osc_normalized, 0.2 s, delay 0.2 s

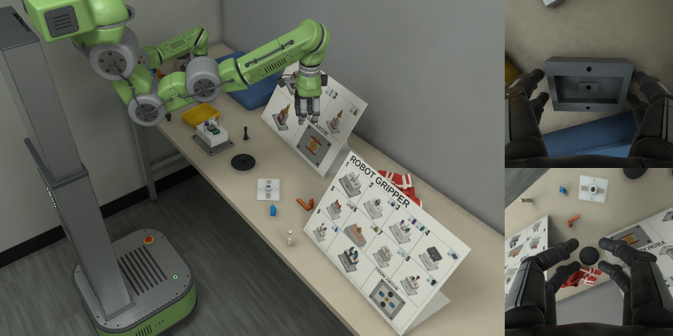R 523 -455 321, 1 0 -100, 50 87 0, 25, tips 18 -20 146, 18 21 146, -18 21 146, -18 -20 146. L 580 253 23, 0 0 -100, 40 92 0, 120, tips 18 68 147, 18 -68 147, -18 -68 147, -18 68 147. Base. Camera -256 -1252 1124, 43 60 -68, 81 -59 -1

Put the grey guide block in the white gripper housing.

[0.000, 0.000, 0.000, 0.000, 0.000, 0.000, 0.61, 0.000, 0.000, 0.000, 0.000, 0.000, 0.000, 0.000, 0.000, 0.000, 0.000, 0.000, 0.000, 0.000, 0.000, 0.000, 0.000, 0.000, 0.000, -0.55, 0.000, -0.061, 0.000, 0.000, 0.061, 0.000, 0.000, 0.061, 0.000, 0.000, -0.061, 0.000, 0.000, 0.000, 0.000]
